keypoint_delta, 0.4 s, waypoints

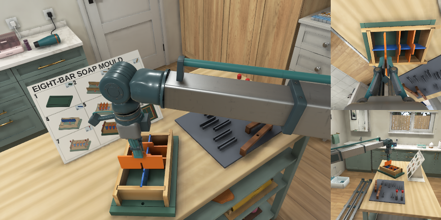R -125 490 429, 0 100 0, 8 0 100, 3. Base. Camera 657, -6 63 77, 99 10 0

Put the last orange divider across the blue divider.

R500520499501501507500501498 B500500500
